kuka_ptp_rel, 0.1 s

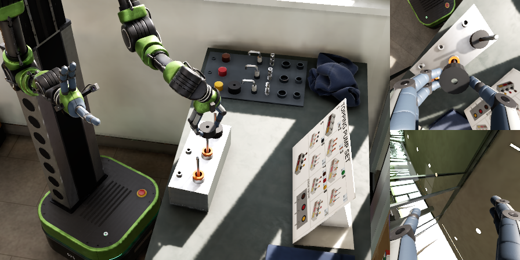R joints 21 -18 142 3 -30 -3, 491 -375 628, 68 -24 69, -65 24 72, 126, tips 0 -75 146, 12 74 147, -12 74 147. L joints -29 29 74 -41 -99 -100, 607 14 243, 0 0 -100, 50 87 0, 46, tips 0 32 145, 12 -31 146, -12 -31 146. Torso joints 791. Base. Camera 1312 -1075 1551, -40 58 -71, 84 55 -3

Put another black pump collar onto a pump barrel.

R: PTP_REL {A1 -0.03, A2 0.05, A3 -0.05, A4 -0.07, A5 -0.01, A6 0.05}
L: PTP_REL {A1 0.06, A2 1.50, A3 -4.63, A4 0.40, A5 -1.79, A6 7.00}
L: GRIP(30.7)
